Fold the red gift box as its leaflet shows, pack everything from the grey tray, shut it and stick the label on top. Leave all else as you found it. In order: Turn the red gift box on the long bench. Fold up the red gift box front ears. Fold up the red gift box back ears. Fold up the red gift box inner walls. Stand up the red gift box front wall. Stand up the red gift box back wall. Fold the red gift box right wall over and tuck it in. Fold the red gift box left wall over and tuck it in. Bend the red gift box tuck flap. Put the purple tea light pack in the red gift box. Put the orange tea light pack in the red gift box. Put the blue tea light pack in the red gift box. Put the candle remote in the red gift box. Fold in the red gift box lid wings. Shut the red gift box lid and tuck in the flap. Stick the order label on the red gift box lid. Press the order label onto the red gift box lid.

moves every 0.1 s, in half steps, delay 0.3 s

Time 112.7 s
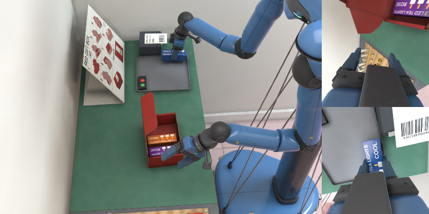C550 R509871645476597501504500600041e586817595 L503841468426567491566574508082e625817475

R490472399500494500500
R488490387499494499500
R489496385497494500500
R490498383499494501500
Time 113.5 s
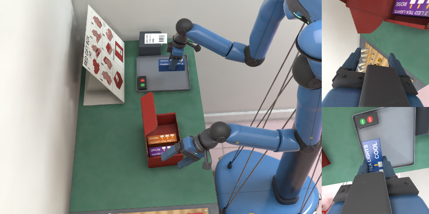C550 R505855603476597500498499600041e595819584 L503841467426567491566574508082e625817475

R489500385499494501500
R483500384499494501500
R476500385497494500500
R471500386499494499500
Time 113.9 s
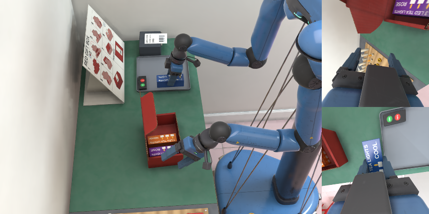C550 R503855578476597499494499600041e595819582 L503841467426567491566574508082e625817475

R469500386500494500500
R471500386499494501500
R477504390
R487506407
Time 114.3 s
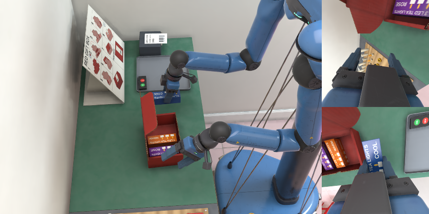C550 R499855556476597498490499599041e589818579 L503841467426567491566574508082e625817475

R494504430
R499502463
R501500489
hold
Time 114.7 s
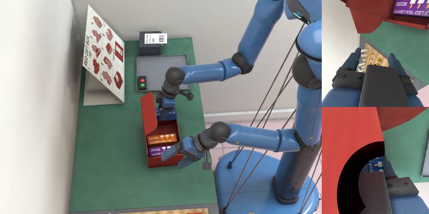C550 R494856533476597498488499599041e579815570 L503841467426567491566574508082e625817475

hold
R492526497
R485554495
R489564496
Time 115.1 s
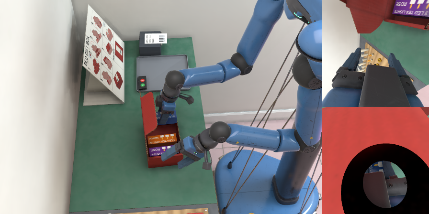C550 R494856532476597497488500599041e578815570 L503841468426567491566574508082e625817475

R497564500
R503558500499498499500
R503548500
R500532500
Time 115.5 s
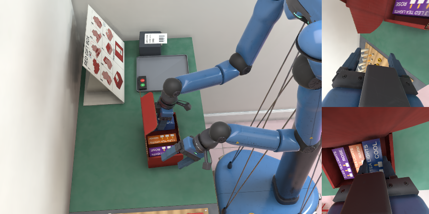C550 R492870531476597497488500599041e577814569 L503841467426567491566574508082e625817475

R500520500500500503509
hold
R501502501500500500500
R500500500
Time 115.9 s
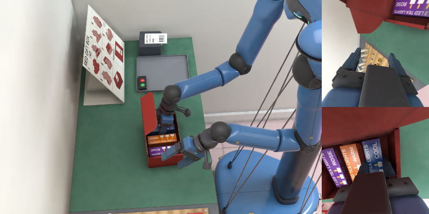C550 R492877531476597496487501599041e577814569 L503841467426567491566574508082e625817475

R500500500
hold
hold
R503450500
R504406504
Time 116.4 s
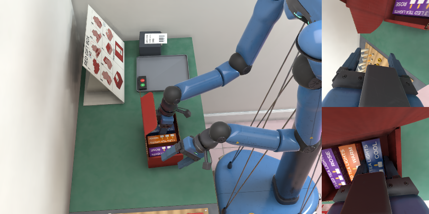C550 R492878531476597496487501599050e577814569 L503841467426567491566574508082e625817475

R504406526
R505428551500502497540
R502454581500502497540
R498478603500502497540
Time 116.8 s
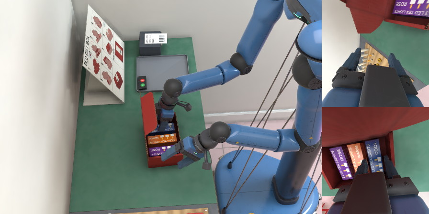C550 R493863533476597496487501599050e579815571 L503841467426567491566574508082e625817475

R493492613502502496536
R487496615502502496500
R479500612502502496500
R471504609502502496500
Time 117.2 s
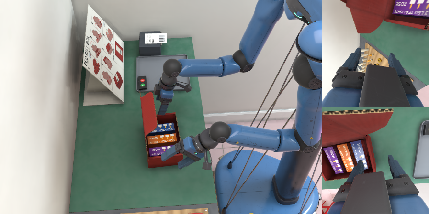C550 R493857554478597497489501599087e581816576 L503841467426567491566575508082e625817475

R460508605502502496500
R453512603
R450514603500502497500
R450514600500504497500
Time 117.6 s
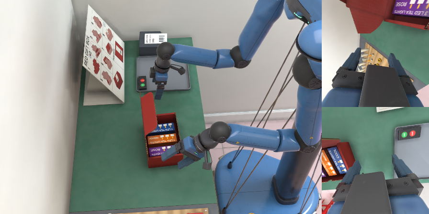C550 R487857575481598497490501599094e578816580 L504841467426567491566575508082e625817475

R455522591503504497500
R460532576503502497500
R473542545501502499500
R486544518
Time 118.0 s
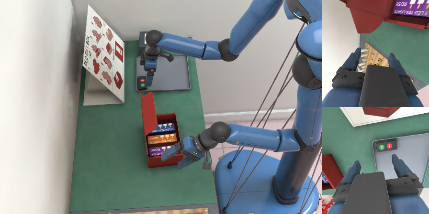C550 R475862600483599497492501600094e564810588 L503841467426567491566574508082e625817475

R496528501
R499508499
hold
hold
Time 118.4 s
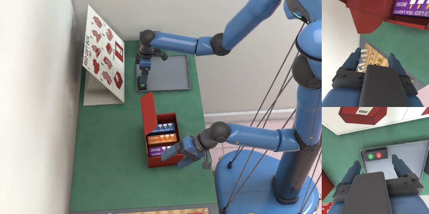C550 R471870606484599498493501600094e559807591 L503841467426567491566574508082e625817475

R497524503501500499500
R494548505
R494546505
R497532503
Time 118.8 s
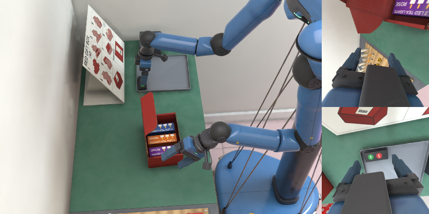C550 R471872606485599499493500600094e558807591 L504841467426567491566575508082e625817475

R500520503
R501512504501502501497
R501512504
R501512504
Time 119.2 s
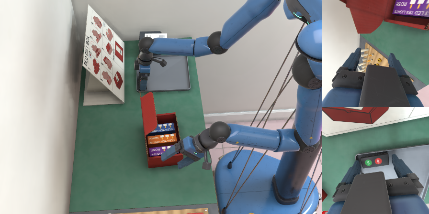C550 R470880607485599499492500600094e556806592 L503841467426567491566574508082e625817475

hold
R500500500500500500497
hold
R501498499500500500497
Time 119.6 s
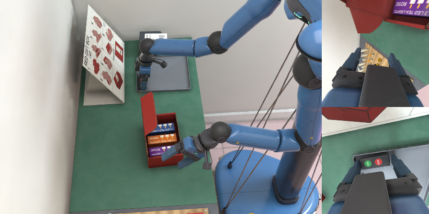C550 R470882607484599499493500600091e556805592 L503841467426567491566574508082e625817475

R500498500
R499498501500500500497
hold
R500500500
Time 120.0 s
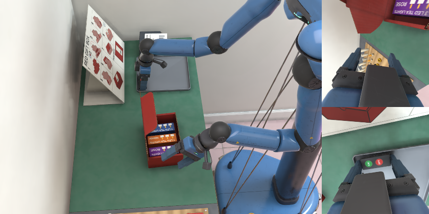C550 R471882607484599499493500600085e556805592 L503841467426567491566575508082e625817475

hold
R501492499
R501452499
R503412495
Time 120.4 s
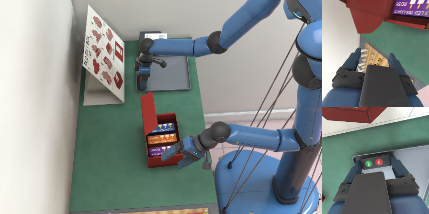C550 R470882607484599499493500600085e556805592 L503841467426567491566574508082e625817475

R516406475
R530422455499498499500
R544448435
R553472418500498500500
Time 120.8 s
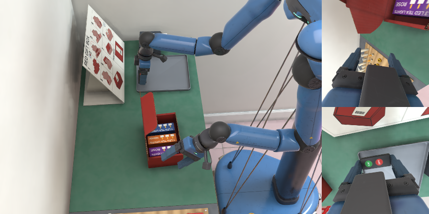C550 R471869606484599499493499600085e558807591 L503841467426567491566574508082e625817475

R559490407
R562498405499498499500
R560500404499498499500
R557502404499498499500
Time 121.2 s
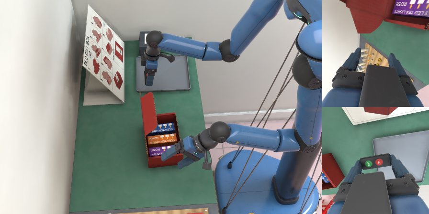C550 R483859588484599499492499600085e571813584 L503841467426567491566574508082e625817475

R544502399
R530500396500498500500
R522500392500496500500
R517502389
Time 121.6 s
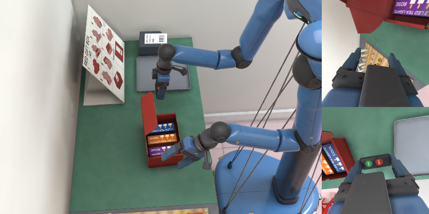C550 R494859567484599499491500600085e581816579 L503841467426567491566575508082e625817475

R514500389499498499500
R511500389
R509504390
R506506393497498500500
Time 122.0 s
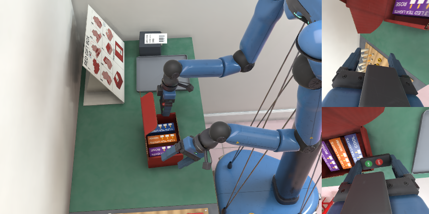C550 R498859543484599499489499599085e580816573 L503841467426567491566574508082e625817475

R502506412
R500504436
R499502469500500500500
hold
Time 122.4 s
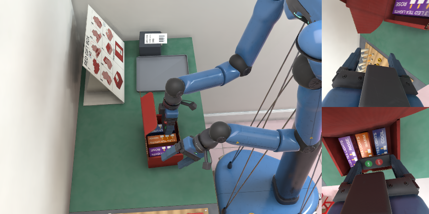C550 R500860521485599499488500599085e575813565 L503841467426567491566574508082e625817475

hold
hold
R500500500
hold
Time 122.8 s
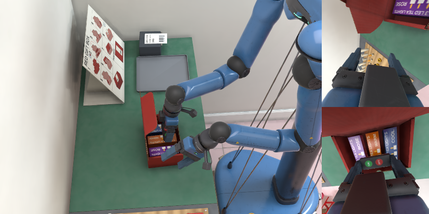C550 R500861517485599499488499599085e574812562 L503841467426567491566574508082e625817475

R496510498
R489528499
R489538499
R494538500
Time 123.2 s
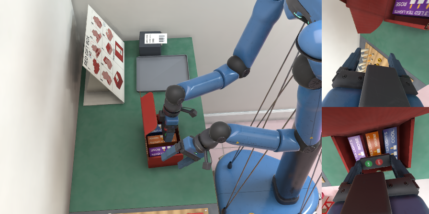C550 R500861517485599499488500599085e574812563 L503841467426567491566574508082e625817475

R499532501497500500500
R500522500
R501512499500500500508
R501506499
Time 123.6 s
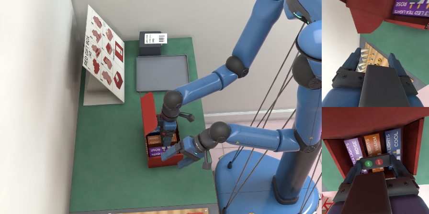C550 R498870517485599498488500599085e573812562 L503841467426567491566574508082e625817475

hold
hold
hold
hold
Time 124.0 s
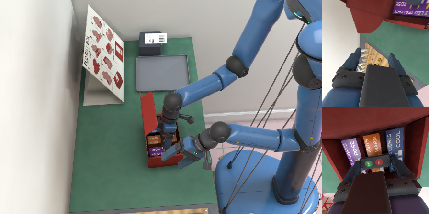C550 R498872516485599498488500599093e573812562 L503841467426567491566574508082e625817475

R503462503
R504426507501498501500
R500428530504492504500
R494446553509482508490
R483456574519462515500
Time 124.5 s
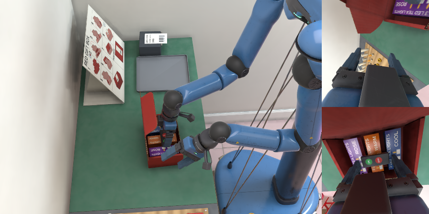C550 R498864517484599498487500599093e574812563 L503841467426567491566574508082e625817475

R472460586526446523500
R471462587531440526500
R470462580532438527500
R460462573532436527500
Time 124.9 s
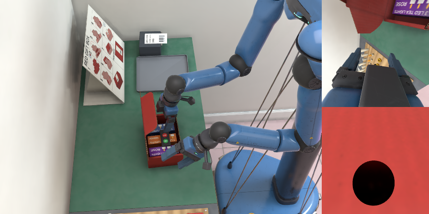C550 R495854529475597503467489594086e576814566 L503841467426567491566574508082e625817475

R452462567534438529500
R443464559532438530500
R437466553531438529500 L494498500
R437466550532438527500 L463490498
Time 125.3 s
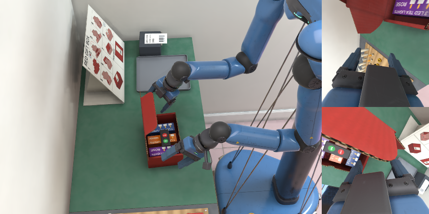C550 R486845548450586508432455558083e585817575 L504841467426567491566575508082e625817475

R439468543531438526500 L432482496
R436480522527446524500 L415476495499502499500
R433492500520458520500 L414478496497502500500
R443502487512476511500 L415488501497502500500
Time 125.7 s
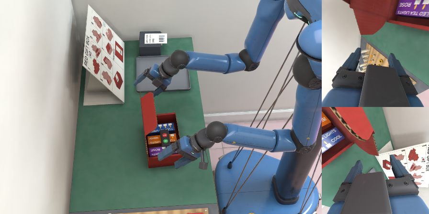C550 R474838558434575500426434516083e587817578 L498840467426567491566575508082e622818475

R458506483 L420498504497502500500
R480506486 L436502506
L456506507
L478504506
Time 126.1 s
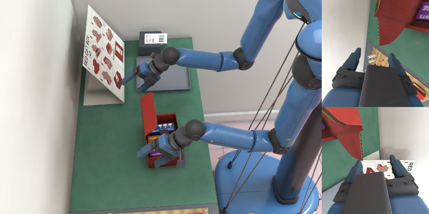C550 R460837558427567491434426488083e580816578 L477837467426567491567574505082e598818474

R501498501
hold
hold
hold
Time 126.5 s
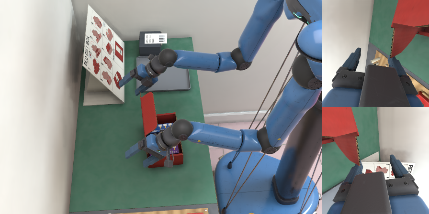C550 R459838557427567491434426488083e579816578 L471838468426567490567574505082e592817474

hold
R502498493 L500498506
R504498486500500503500 L499498511
R505498485 L499498514
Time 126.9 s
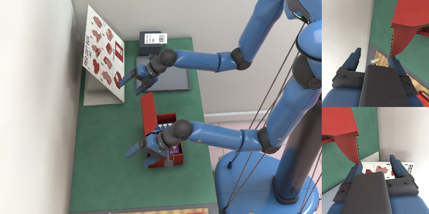C550 R459838557427567491434426488083e579816578 L471838468426567490567575505082e592817474

R508498488500498500500 L503500513499500499500
R518500490501496499500 L513500515499502499500
R526500490 L523500517500504500500
R533500486500498500500 L530500519500504500500
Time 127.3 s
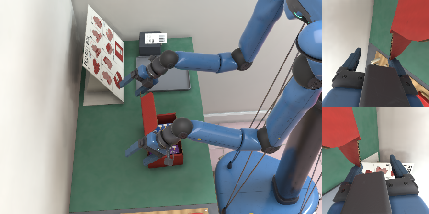C550 R460837556426567491435425487083e580816577 L471838469426567489567574504082e592817475

R536500484501498501500 L531500523500502500500
R537502481501496501500 L530502527500502500500
R535502477501496499500 L529502530497504500500
R533504474503496500500 L525502534497504500500
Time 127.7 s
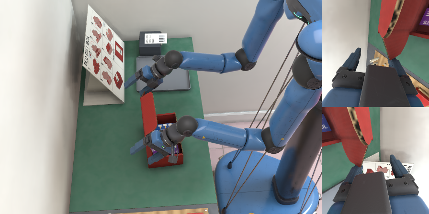C550 R465837555426567491435426484083e584817578 L476837472426567490567574500082e596818475

R529502469503496500500 L520502538497504500500
R525502465503496500500 L515502541497504500500
R521500463504496502500 L512502540496504498500
R515502463 L505502539496504498500
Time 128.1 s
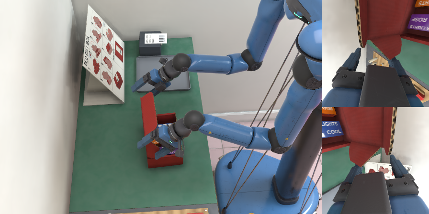C550 R473838550426566490436426479082e590818579 L482838478426567490567574496082e602819475

R511504467503498500495 L504502534497502500496
R521512484 L516512521
R534520502499500499487 L532520509503500500487
R538518507 L538518504
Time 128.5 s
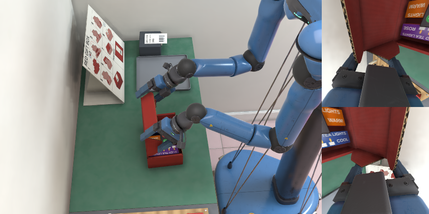C550 R477838542426566490437426476082e592818578 L484838487427567490568573492082e603819476

R537518505500500500492 L537512505500500500483
R535514504503498500500 L535514504497502500500
R532516503503496497495 L532514503496504498494
R531516505503496497500 L531514505496504498500
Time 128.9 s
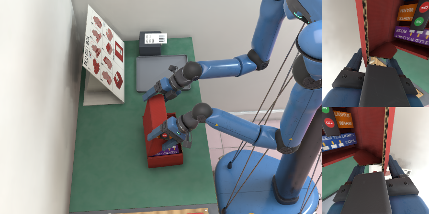C550 R484841542425566490438426476064e597819580 L490841489426567491567574492064e608819475

R532518503504496499496 L532518503497504497496
R535520504504496499500 L534520505497504497500
R532522503504496499497 L532522503497502500500
R531524505 L531524505497502500500
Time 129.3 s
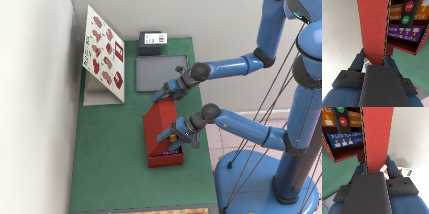C550 R491844543426566490438426472054e604819583 L498844490426567491567573488054e616819473

R528528505503498500500 L527526506497504500500
R524532503503498500500 L524528503497504500500
R520530501503498500500 L520526504499502499497
R511520501 L513514502
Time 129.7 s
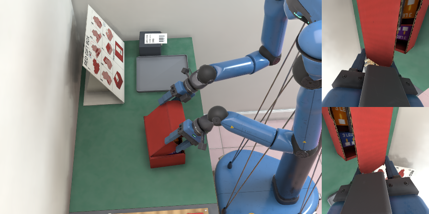C550 R498849544426566490439427469051e611819587 L505849491426567490568572485053e622818470

L503504500
hold
hold
hold
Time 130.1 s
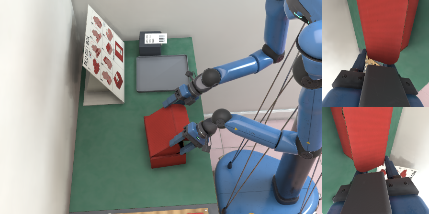C550 R502853544425566490440427467051e615818589 L508853491427567490568572483050e626817468

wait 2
R492492536499500490500 L504490486
R476488564496500480460 L510478472499500501504
R446494542489502464460 L513458475
R415504503484504452460 L511436488500500500500
R398508481483504445460 L507426493
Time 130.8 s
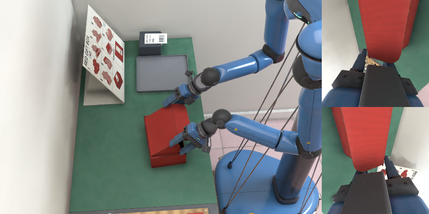C550 R500852549429570490436430468051e614818587 L509852489427567491568572483050e628817468

R398510473485504444466 L504426499
R421512453483504445500 L505428509505494503500
R450514432482504446500 L506430519510490505500
R475514423484502452500 L504446529508490506500
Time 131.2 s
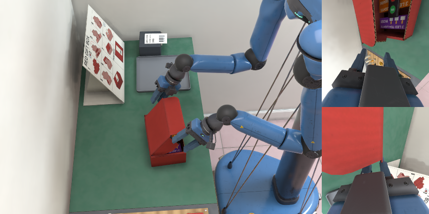C550 R485853550453587483417450475020e588818579 L512840486426567491567572483054e629816468

R485514423487502458500 L501466537508492506500
R492522422489502464500 L496478547510492505500
R496534418493502474500 L492488560510490505500
R502544424497502487500 L489496572511488506500
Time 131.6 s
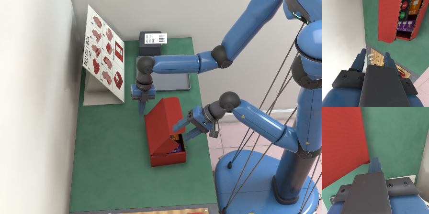C550 R472857535493596471402488482000e550801569 L512825491425565490566575491054e624818468

R509544444 L487498576511488506500
R516538467 L490498570508490506500
R522524489 L495498558507494505500
R521512500 L496498538505496503500
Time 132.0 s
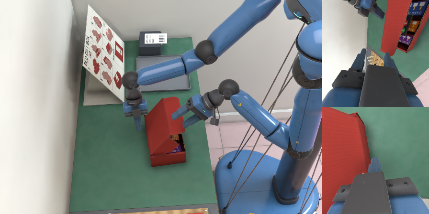C550 R471863519509594467402503483000e540791562 L511822503423563488563578501054e617818469

R513504502
L500500503
hold
hold
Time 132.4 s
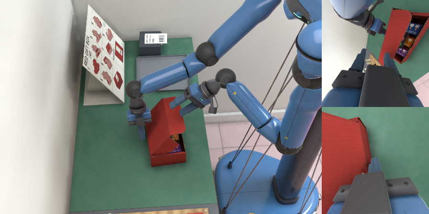C550 R475869515509594467401503483000e542792561 L509822515421560487560580509054e609819474

hold
hold
hold
hold
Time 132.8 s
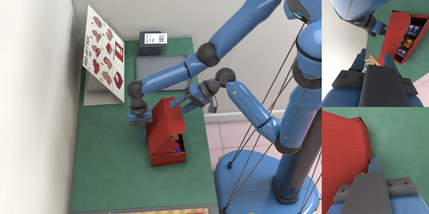C550 R475869515508594467401503483000e543793561 L509822516421560487560580509054e609819474

L501498499
hold
hold
R505500509500502500500 L491506505499502517500
